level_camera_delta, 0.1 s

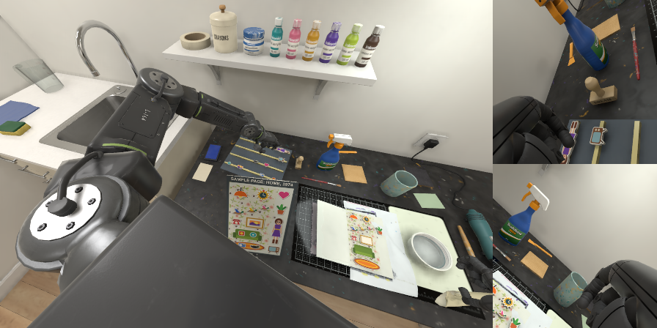R 493 465 7, 7 96 29, 24 -30 92, 22, tips 14 15 90, 14 63 92, 6 37 62, -8 34 55, -18 33 50. L 99 574 481, 0 100 0, -93 0 -37, 17, tips 14 -19 91, 14 -60 92, 5 -36 62, -8 -34 55, -18 -32 50. Base. Head 31 54. Camera 700, 0 81 58, 100 0 0

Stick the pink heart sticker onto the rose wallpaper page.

R500500500500500500501t500500500i500500500m500500500r500500500l500500500 L501509500500500500501t500500500i500500500m500500500r500500500l500500500 B500500500 E500500
